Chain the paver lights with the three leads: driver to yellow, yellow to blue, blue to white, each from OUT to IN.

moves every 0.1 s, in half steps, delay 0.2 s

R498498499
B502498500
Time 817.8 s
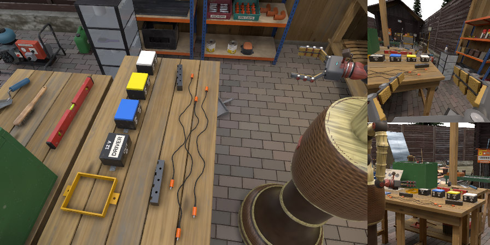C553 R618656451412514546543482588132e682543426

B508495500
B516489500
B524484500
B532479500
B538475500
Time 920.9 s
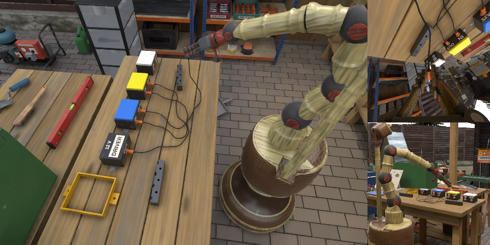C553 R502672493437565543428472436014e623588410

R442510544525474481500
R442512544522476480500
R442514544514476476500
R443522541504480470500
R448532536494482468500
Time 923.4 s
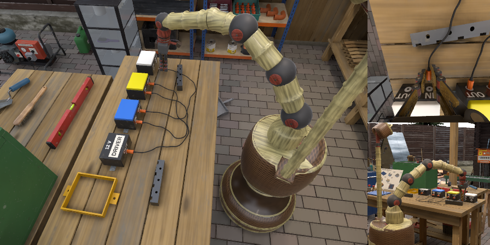C553 R469711514491600501489500401014e559620456

R479494501
R470496501
R473498500
R480498499
R486494497
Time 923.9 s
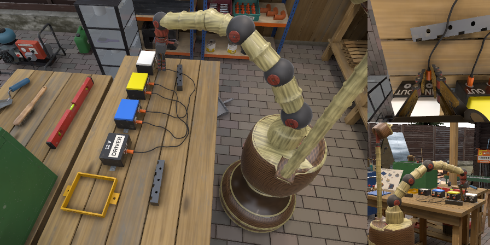C553 R465711515491600500490499401014e556622457

R486494497
R482492500501498503500
R479492503
R474492503502500505500
R470490503
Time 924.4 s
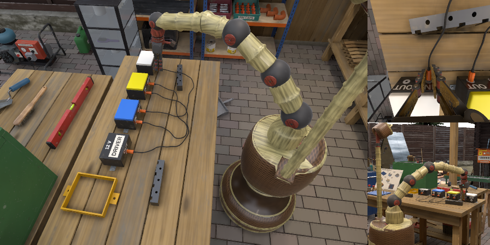C553 R461711515492600500490499400014e553626458

R465490503503502508500
R468490502504500511500
hold
R477492502504500511500
R486496502503500508500
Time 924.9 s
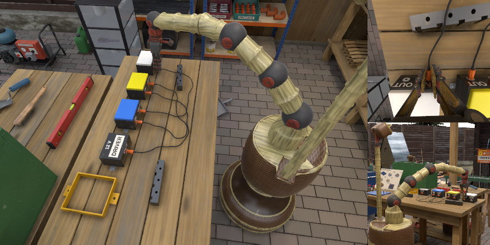C553 R459710515494600500490499400014e549630459

R496498500502500505500
R504500497
R504500497
hold
hold
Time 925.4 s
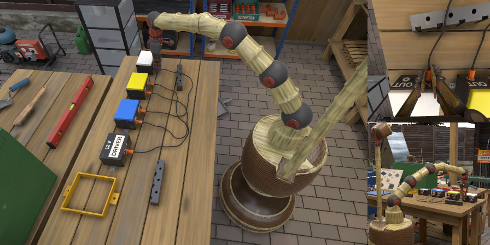C553 R460710515493600500491499400014e550628459

R502500496500500500515
hold
hold
hold
hold
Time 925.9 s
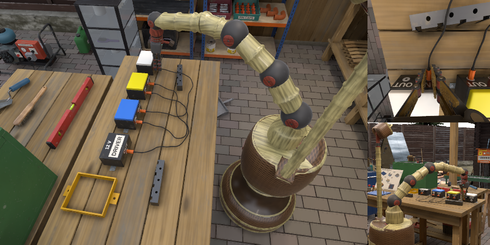C553 R460711515491600500491499400015e552627458

hold
hold
hold
R502488496
R504474497
R504456497504500504500
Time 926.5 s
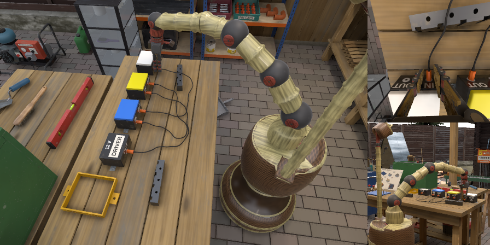C553 R460711515492600500491499400029e552627458

R505438498512502513500
R511424496519502521500
R515412496524500528500
R522410496525500531500
R529410497526500533500
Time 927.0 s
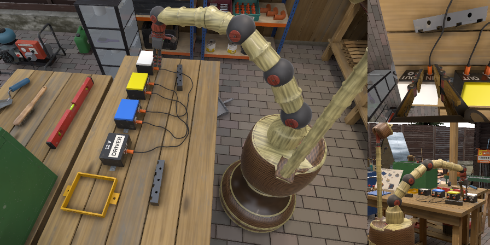C553 R461698515482598509489507401029e563614451

R535416497526500533500
R540420496527500531500
R541426494525502531500
R539434493525502531500
R534446495523500530500
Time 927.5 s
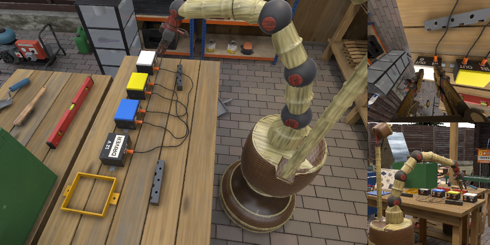C553 R468680515458586527485523404029e582599439

R530456495523500525500
R521466497517500520500
R513478496510500512500
R506486496505500507500
R502494496
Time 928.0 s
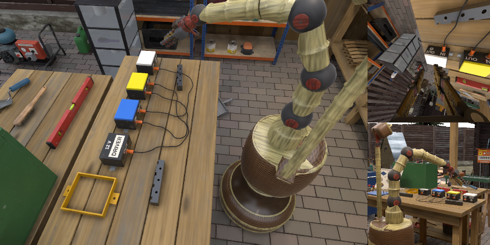C553 R477668514439567543477537410029e599592427

hold
hold
hold
hold
hold
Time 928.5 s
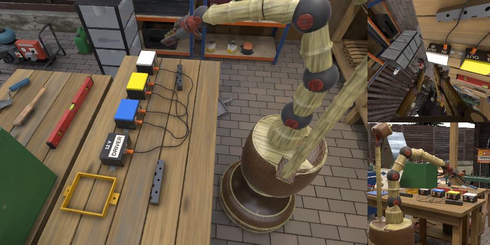C553 R477666515437564544476538411029e601592426

hold
hold
hold
hold
hold
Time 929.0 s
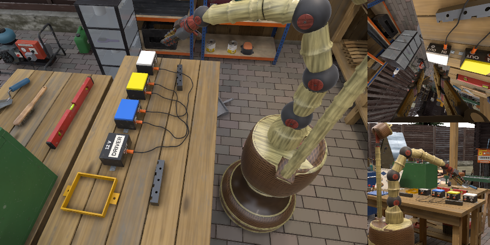C553 R477666514437564544476538411029e601592426

done
